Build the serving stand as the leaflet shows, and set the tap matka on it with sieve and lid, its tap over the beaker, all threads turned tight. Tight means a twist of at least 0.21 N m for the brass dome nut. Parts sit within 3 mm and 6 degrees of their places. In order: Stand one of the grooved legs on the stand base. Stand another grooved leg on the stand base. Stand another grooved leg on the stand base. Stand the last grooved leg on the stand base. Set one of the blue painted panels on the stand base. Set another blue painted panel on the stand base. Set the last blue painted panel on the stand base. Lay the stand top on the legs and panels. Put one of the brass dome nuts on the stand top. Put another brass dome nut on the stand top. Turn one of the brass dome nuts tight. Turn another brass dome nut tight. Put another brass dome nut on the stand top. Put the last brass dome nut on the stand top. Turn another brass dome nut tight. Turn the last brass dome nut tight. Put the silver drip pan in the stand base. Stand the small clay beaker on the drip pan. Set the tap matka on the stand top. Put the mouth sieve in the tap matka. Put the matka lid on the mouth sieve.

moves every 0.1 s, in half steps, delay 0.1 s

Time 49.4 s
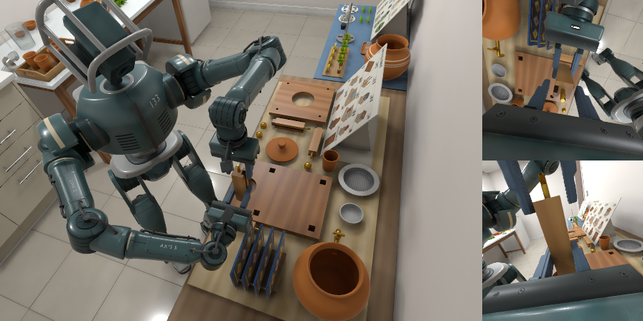C550 R486676374534500594594500466032e396652331 L486658370502600501406501535048e509615440

L500534500
L500526500
L500514500
L500504500500500500460
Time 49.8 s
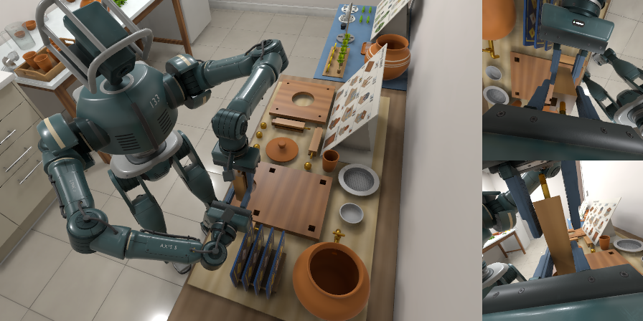C550 R486676374534500594594500466032e396652331 L486665370502600500406502535048e510617440

L500500502500500500460
L500500500500500500460
L500500500500500500461
hold
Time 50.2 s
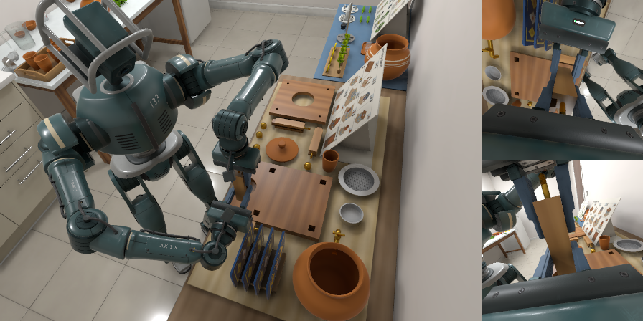C550 R486676374534500594594500466032e396652331 L486666370502600500406502535032e511618440

hold
R500500500500500500514
hold
hold
hold
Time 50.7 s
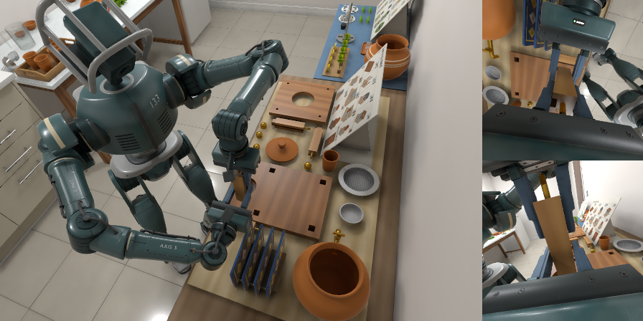C550 R486676374534500594594500466040e396652331 L486666370502600500406502535032e511618440

R498500498
R495500485
R488500467 L502500500500496500500
R482500448 L518506510498480500500
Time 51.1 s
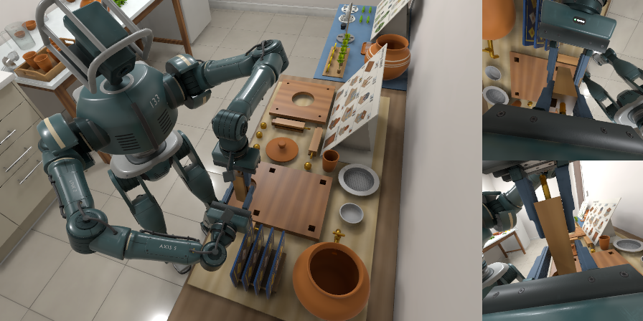C550 R486675373534500594594500466046e396652330 L486666370502600500406502535032e511618440

R479500441 L539512522498462500500
R485502460 L555518531500444500500
R492506488496500497478 L566520535500430500500
R487528514472498486500 L566520535498422500500
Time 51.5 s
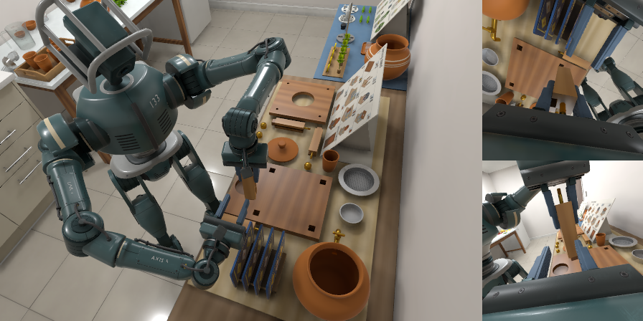C550 R482676362534500594594500466046e394653329 L493668374502600500400502509032e513619446

R477552526444494475500 L563520535498422500500e511504547
R470560529431490468500e474444487 L559518532500422500500e508502542
R471558525431484468500e479438492 L557518532500422500500e509508538
R473554521432478470500 L555518529500422500500e507506536
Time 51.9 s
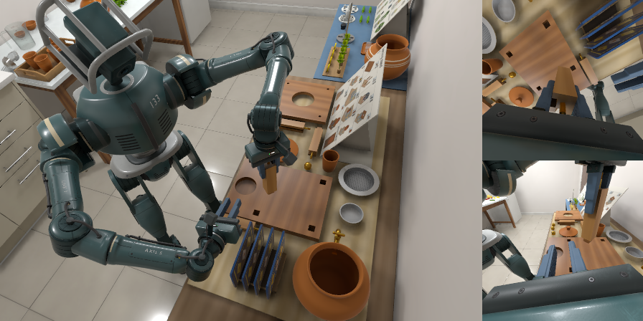C550 R478685367532527591593474474024e389646327 L507673381501600500412501453032e516621456

R474552517432474474500 L555518529500422500500
R472550517431470476500 L553516529498420500500
R475548515435466479500 L553518529498420500500
R475548515436460483500 L555518531500422500500
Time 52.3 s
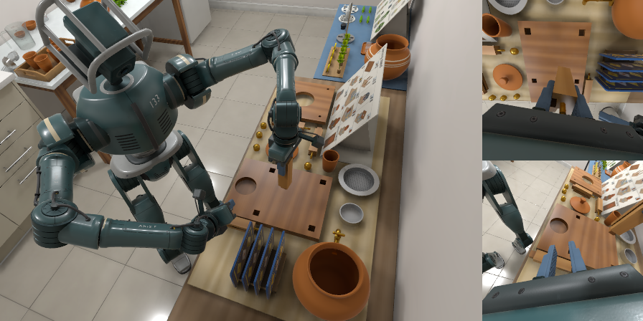C550 R472696371526563573587451512024e388633328 L519677388501600500453500412032e518623463

R473548513437458488500 L555518529500422500500
R473546513438454492500 L555518529500422500500
R471546513440452496500 L553520531500422500500e502506521
R469548514443450501500 L555522531500422500500e500504518
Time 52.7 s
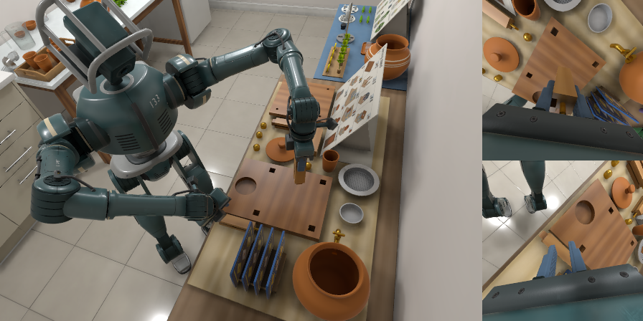C550 R466707374515589543570460559024e394620336 L531681394501600499511499401032e519626469

R468548516446448506500 L557522530500420500500
R471542515453456509500e555476574 L559526532500422500500
R477534512466466508500e539496548 L561532532500422500500
R487520506481480504500e520504522 L559542532500424500500
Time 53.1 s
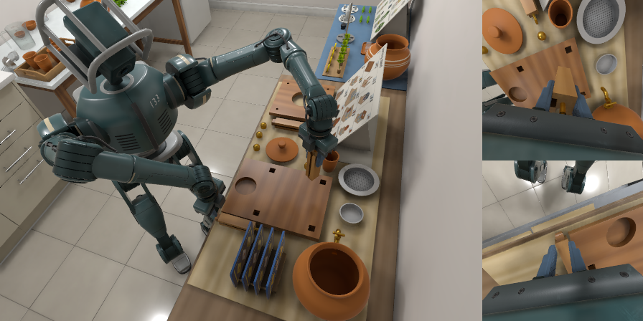C550 R460717377502600508542492590024e406611352 L544686401500600500564499423032e519627473

L552550528500430500500e506530509
L531550518500452500500e507532505
L511544506500478500500
R500500502 L502526500500494498500
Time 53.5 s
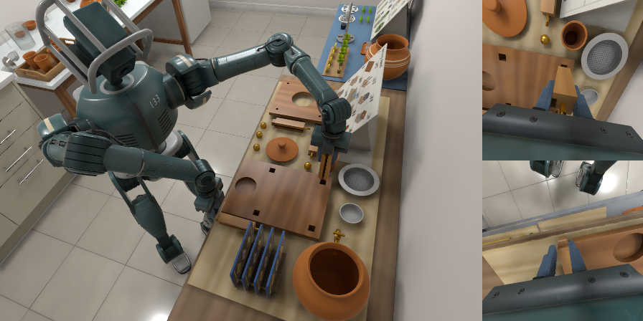C550 R458719377500600500534500594024e409611355 L554696407500600500593500463032e521633474

hold
hold
hold
hold
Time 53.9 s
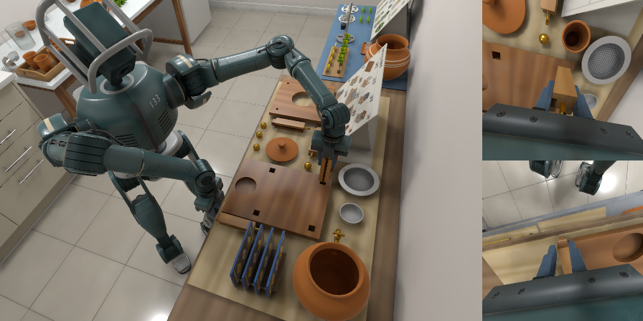C550 R458719378500600500534500594024e409611355 L554700407501600500594499465032e521634474

L500500498498500502500
L500502498
L500508500
L500512500
L500514500
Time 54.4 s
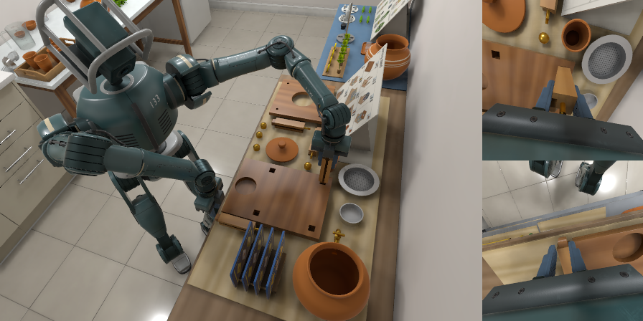C550 R458719378500600500534500594024e409611355 L554700407500600499594499465032e521635474

L500516500
L500516500
L500516500
L500516500
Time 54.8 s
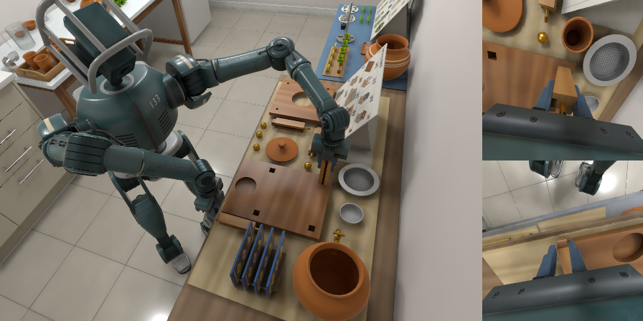C550 R458719378500600500534500594024e409611355 L554704407500600499594499465032e521636474

L500514500
L500508500
hold
hold
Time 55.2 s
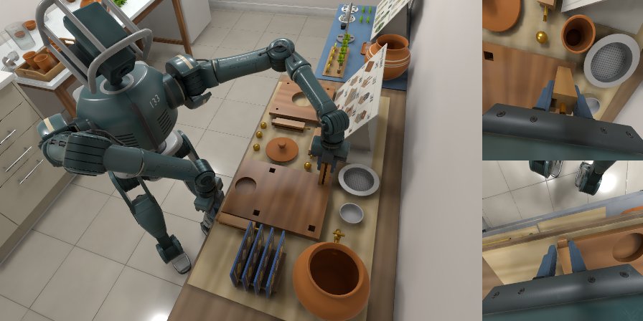C550 R458719378500600500534500594024e409611355 L554706407500600499594499465032e521637473

R500522500e508520491 L500502500
R500542500e513540484 L500500500
R502550498e514548480
R500544498e512546482
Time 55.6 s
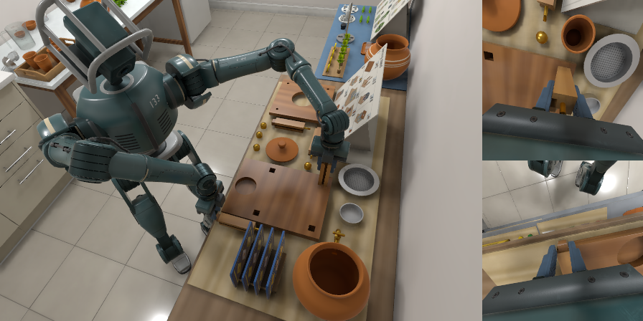C550 R458725378500600500534500594024e410616353 L554706407500600499594499465032e521637473

R500536498e509540485
R498544498e512538492
R498546498e516530503
R498546498497500506477e519528508 L502502498501500504514
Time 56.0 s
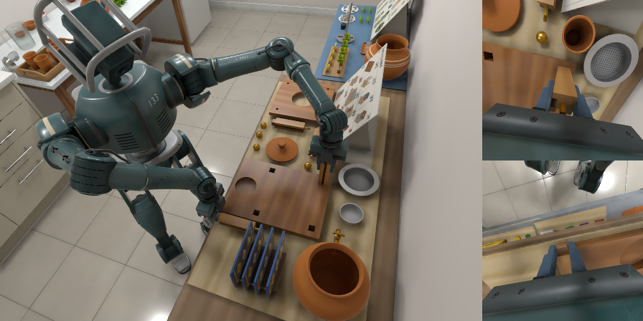C550 R458727378502600502534498594023e410621349 L554706407502600498594498465032e521636474

hold
hold
hold
R484542497 L503498496500500500500
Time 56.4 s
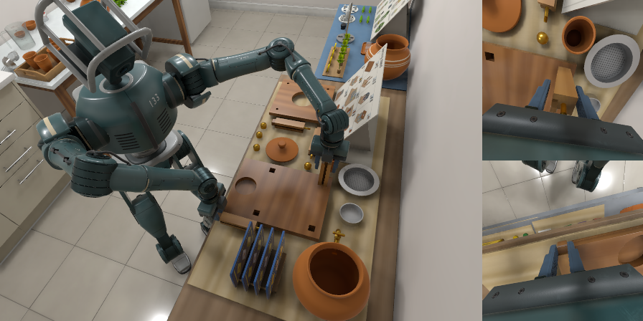C550 R460727378504600502534496594019e410622348 L554706407500600498594499465046e521637473

R484530497e511520504 L503478496
R487514495494500511500e503520494 L504450499
R491492496 L502420498
R496468497 L498398498500506500500
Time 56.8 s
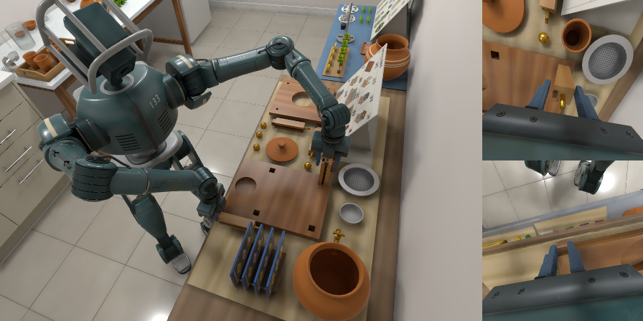C550 R458728378500600501534499594020e409624347 L555699407500600498594499465046e521635474

R500458500 L480402490500534500500
R498464500 L463420481500566498500
R500480500 L452438472500580498500
L449450470500582498503e495474485
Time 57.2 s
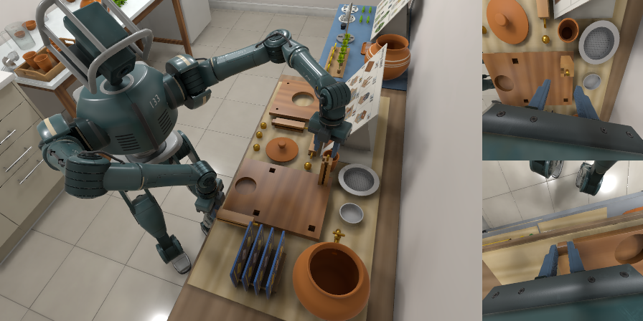C550 R458720378499600500534500594019e407620347 L549679404500600498578498437046e520629474

L447458469500584500500e495478483
L447464471502584500500e496482481
L448466472500582498500e496484481
L449466470500582500500e496486481
